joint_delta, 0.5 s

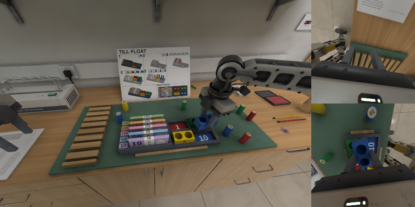R joints 98 61 -100 116 -88 86 -45, 393 -252 100, 1 0 -100, -99 -16 -1, 39. L joints 128 79 -122 117 98 -92 -55, 358 360 146, 0 0 -100, 100 -1 0, 48. Torso joints 433. Base. Camera 124 -11 436, 76 -10 -65, -13 -99 0

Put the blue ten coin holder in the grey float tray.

R484525466572464466649490 L500500500500499501500500 B500500500
